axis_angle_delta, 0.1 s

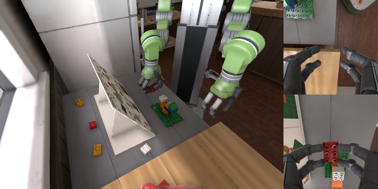R 496 -130 87, 1 0 -100, -79 61 -1, 26, tips 18 -21 130, 18 21 129, -18 21 130, -18 -21 129. L 572 173 130, 0 0 -100, -77 64 0, 46, tips 18 31 147, 18 -31 146, -18 -31 146, -18 30 146. Base. Camera 1031 69 559, -67 -33 -66, -39 92 -5

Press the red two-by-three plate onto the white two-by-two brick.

right position: 1.7 3.9 2.1; rotation: 0.21 -0.22 -0.95 2.1; gripper: 1.1; thumb: 0.0 1.1 -0.6; index: 0.0 -1.6 -0.8; middle: 0.0 -1.7 -0.9; ring: 0.0 1.7 -0.9
left position: 0.0 0.0 0.0; gripper: 4.6; thumb: 0.0 0.0 0.0; index: 0.0 0.0 0.0; middle: 0.0 0.0 0.0; ring: 0.0 0.0 0.0
base: 0.0 0.0 0.0
